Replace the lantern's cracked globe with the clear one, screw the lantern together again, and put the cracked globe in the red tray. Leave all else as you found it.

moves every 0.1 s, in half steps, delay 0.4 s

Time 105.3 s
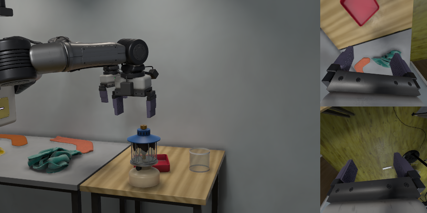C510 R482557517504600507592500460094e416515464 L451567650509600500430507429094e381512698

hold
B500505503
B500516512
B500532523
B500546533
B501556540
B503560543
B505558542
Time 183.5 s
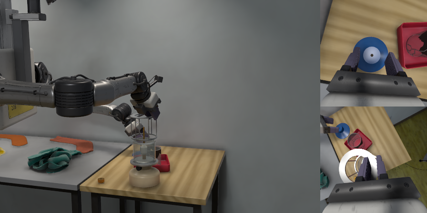C510 R495575601536576554584499445018e442541503 L482627695562578490484500401065e380581735

R499550502
R499564502 L500506500
R500568500 L500500500500500500460
R499562498 L500500500500500500490
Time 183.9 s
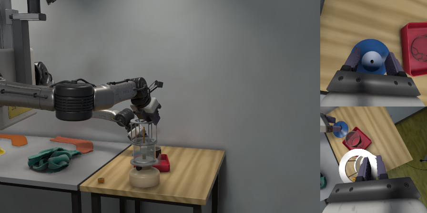C510 R495581601536576554584499445018e442544502 L485633695562578490484500401065e382587731

R498546499 L500500500500500500490
R500530500 L500500500500500500490
R500514500
R501504498
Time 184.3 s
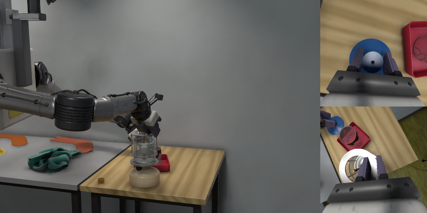C510 R495594601536576554584500445018e442551503 L485634695562578490484500401049e382588731

R500502500500500500500
hold
R500502500
hold
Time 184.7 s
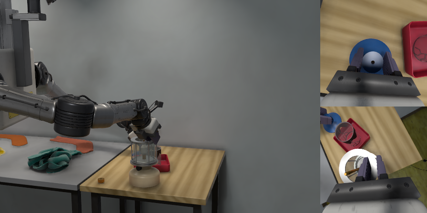C510 R495599601536576554584500445018e441555504 L485634695562578490484500401049e382587731

hold
R500502500500500500514
hold
hold
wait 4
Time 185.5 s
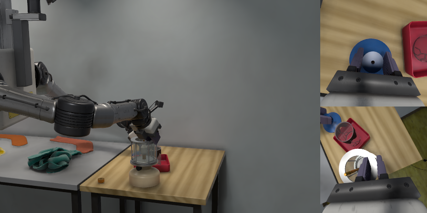C510 R495599601536576554584500445023e441555504 L485634695562578490484500401049e382587731

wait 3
R498492501
R498474501
R499446502 L498492499
R502418501 L501474498
R490410499497502503507 L502448492
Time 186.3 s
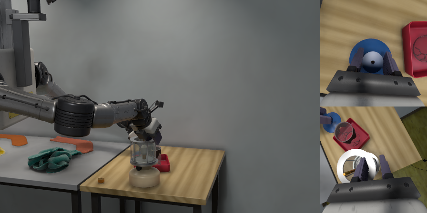C510 R495599601536576554584500445031e441555504 L485634695562578490484500401049e382587731

R466420503490504507500e506434502 L503424484501504498500
R438458505483508516500 L502412465500508500500
R417506507477512520500 L501412446500512500500
R409550505472514523500 L501414432500516500500
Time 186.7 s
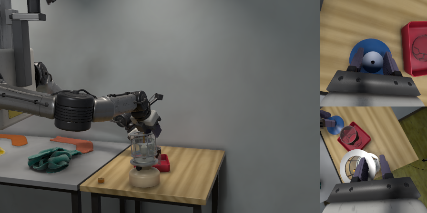C510 R494589601536576554584500445032e442550503 L484633694562578490484500401049e382587731

R411570505472512523500 L502420423500518500500
R417582505475512522500 L502422421498518499500
R422588504477512520500 L503422420498518499500
R426592503480510519500 L501424417500518500500
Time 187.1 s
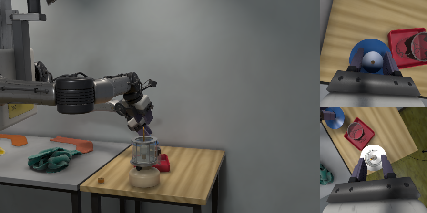C510 R483580602531584544580502440039e443539504 L485616688561578488480500402049e385582733

R430594505480508517500 L502430413500520500500
R434596504480510517500 L504436409500520500500
R436596504480510517500e504544545 L503442405500522500500
R441592503483508516500 L501450402500522500500
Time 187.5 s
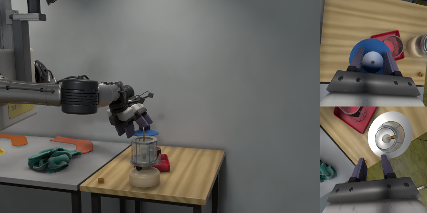C510 R466596603520595525574502433039e445543511 L485600672559578480468500405049e395582730

R445586503485508514500 L503456399498522499500
R454574501488506511500 L502464394498524499500
R466554501490504507500 L502470392500524500500
R481532501494502505500 L503476390500524500500
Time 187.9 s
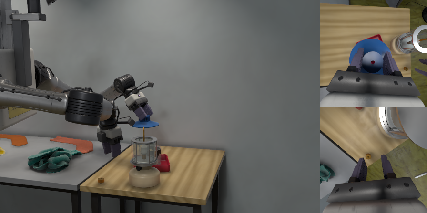C510 R452616603509599510569501428039e446552519 L486586653556578472454500411049e409584721

R491514502 L503478390500524500500
L501484396500524500500
L501490404500522500500
L500494421500518500500
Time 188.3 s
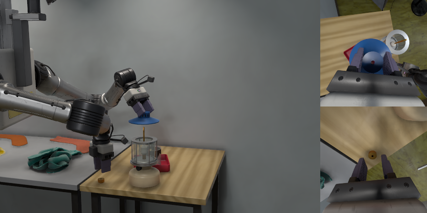C510 R442631604501600501566500425039e445561525 L486578632550578463440500420049e424585707

L501496440498514499500
L500496465498508499500
L500498485
hold
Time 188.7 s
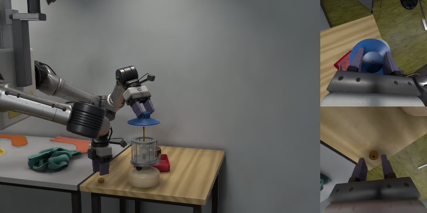C510 R441633604500600500566500424039e445563526 L486575610543578455428500431049e436584691

hold
hold
R501510498 L500516500
R501524498 L500530500
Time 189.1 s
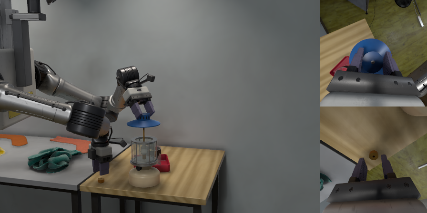C510 R441633604500600500566500424039e445563526 L486574601540578452423500436049e439584685

R499536498 L499542502
R498538499498500499461 L499542502
R500532500 L500544500
R502524501500500500500 L500542500
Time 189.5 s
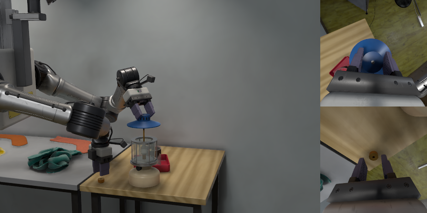C510 R441634604500600500566500424039e445563526 L487576601540578452423500436049e438584685

R500512500 L500536500
L500526500
R500500500
L501504502
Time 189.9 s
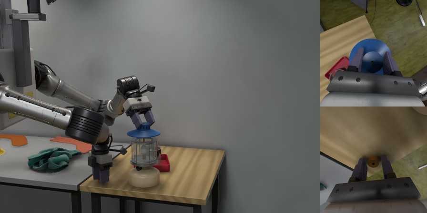C510 R441641604500600499565499424038e443567527 L486585601540578452423500436049e435589687

hold
L500502500
L501502498500502500516
hold
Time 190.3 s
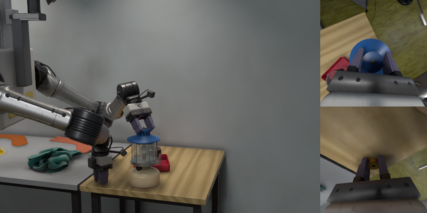C510 R441642604500600500566500424024e443568527 L486590601540578452423500436049e433591687

L500502500500500500500
hold
hold
hold
hold
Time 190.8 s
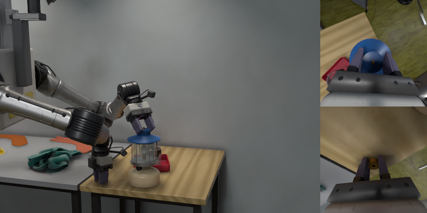C510 R441642604500600500566500424024e443568527 L487590601540578452423500437049e433591687

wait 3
L500498500
L500484500
L499466502500500500529
L495448517500498500500
L489442538500496500500
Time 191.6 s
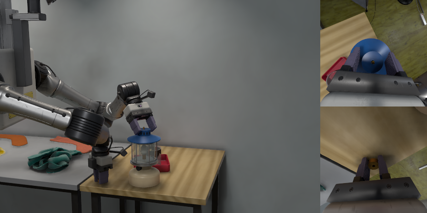C510 R441642604500600500566500424024e443568527 L487590601540578452423500436065e433591687

L480460569501492498500
R499498502 L474482590498490499500
R499482502 L470496602498488499500e445500582
R500462500 L470496602498488499500
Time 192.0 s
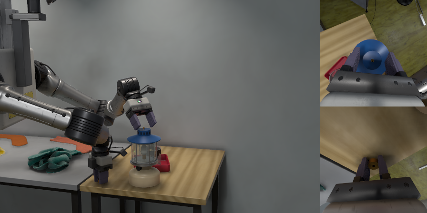C510 R441642604500600500566500424024e443568527 L486584602540578452423500436065e435588688

R504436499 L472496602500490500500
R509416498 L473496600500490500500
R514402502500498500500 L473498594500490500500
R520396502500496500500 L475498584500490500500
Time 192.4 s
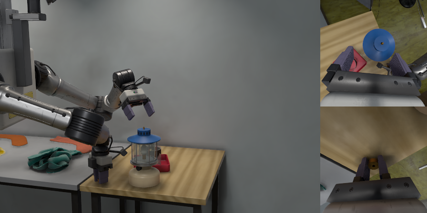C510 R441641604500600500566500424024e443567527 L481578619544577454428500431094e428586701

R527396500499494502500 L481498563500492500500
R532396499499494502500e507432496 L490498543
R535398500500494500500e506430495 L496500520500498500500
R537398500500494500500
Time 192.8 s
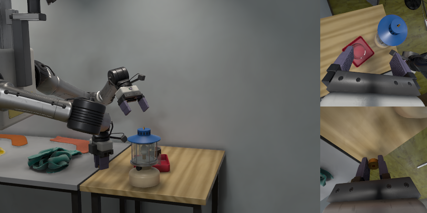C510 R442625604500600500566500425024e446558525 L475577640548577457433500426094e414582719

R537398500500492500500
R542400500498492499500
R550406500498490499500
R562416501500488500500
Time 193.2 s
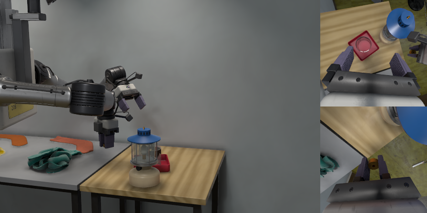C510 R449603604500600500569500428024e447544523 L473577650549577459436500423094e405578727

R579438502500486500500
R593464502500484500500e500484521
R591498502500482500500e504500530
R583522501501484498500e504516528
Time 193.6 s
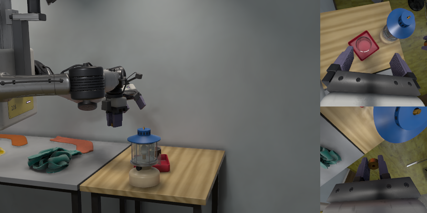C510 R457583604500600499573500432024e447533523 L473577650549577459436500423094e405578727

R560532501501488498500e504524522
R539528501501492498500e502516515
R520518502
hold
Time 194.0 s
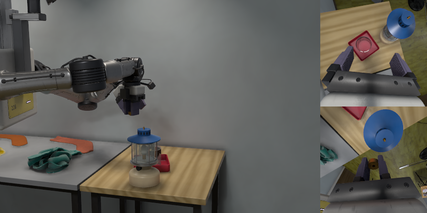C510 R475574604499600500580500441024e447529528 L473577650550577459436500423094e405578727

hold
hold
R501514498
R501528498
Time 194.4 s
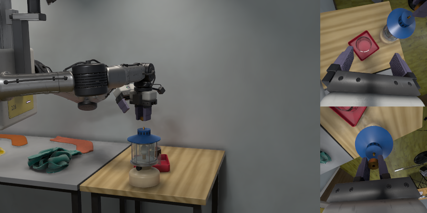C510 R484579604500600500584500446024e448532531 L473577650549577459436500423094e405578727

R498532499
R498524499
R500516500
R502512501
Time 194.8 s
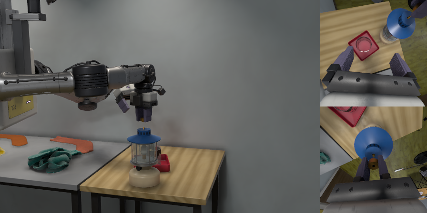C510 R484581604500600500584500446024e448533531 L473577650549577459436500423094e405578727

R500508500
R500504500
hold
hold
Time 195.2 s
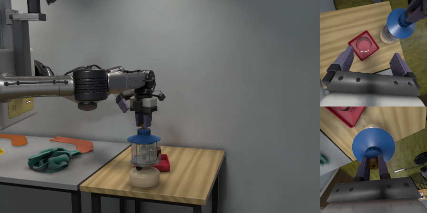C510 R484586604500600500584500446024e448536531 L473577650549577459436500423094e405578727

R500502500500546500500
R500502500500592500500e499496498
R500502500500616500500
R500502500500618500500
R500502500500618500500e499496498
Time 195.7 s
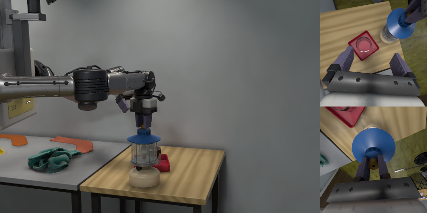C510 R484587604500600500584500446024e448537531 L473577650549577459436500423094e405578727

R500502500500618500500
R500502500500618500500
R500502500500618500500e499496498
R500502500500618500500
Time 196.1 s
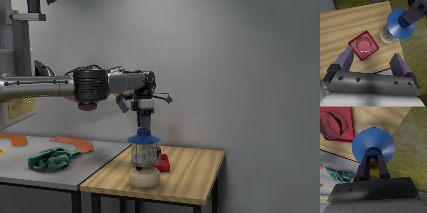C510 R484587604500600500527500404024e448536531 L473577650549577459436500423094e405578727

R500502500500618500500
R500502500501616498500e501494502
R500502500500616500500
R500502500500618500500
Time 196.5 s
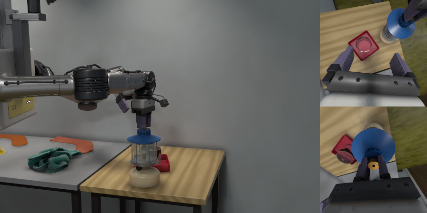C510 R484587604500600500455500411024e448535531 L473577650549577459436500423094e405578727

R502502501500618500500e499492502
R502502501500618500500
R502502501498618499500
R502502501498618499500
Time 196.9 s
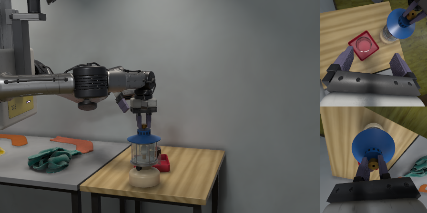C510 R484587604500600500401500483024e448534531 L473577650549577459436500423094e405578727

R502502501500618500500e499490502
R500502500500616500500
R500502500498616499500
R502502501498618499500
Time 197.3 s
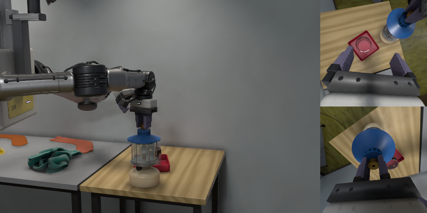C510 R484587604500600500416500554024e448533531 L473577650549577459436500423094e405578727

R502502501500618500500e499494502
R502502501500618500500
R502502501500618500500e499488504
R502504499500618500500
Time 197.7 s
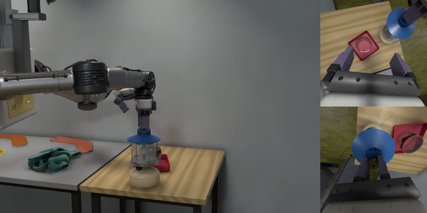C510 R484587604500600500493500600024e448532532 L473577650549577459436500423094e405578727

R501504498500618500500e499490502
R501504498500618500500
R500504500500610500512e499490504
R500504500500570500500
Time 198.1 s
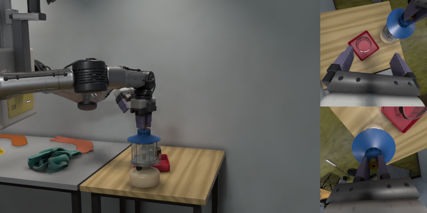C510 R484587604500600500570500571024e448530532 L473577650549577459436500423094e405578727

R500504500500528500500
hold
R500500500
hold
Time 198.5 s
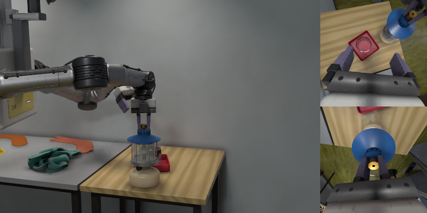C510 R484587604500600500600500498024e447528532 L473577650549577459436500423094e405578727

hold
hold
R500500500500454500500
R500500500500408500500
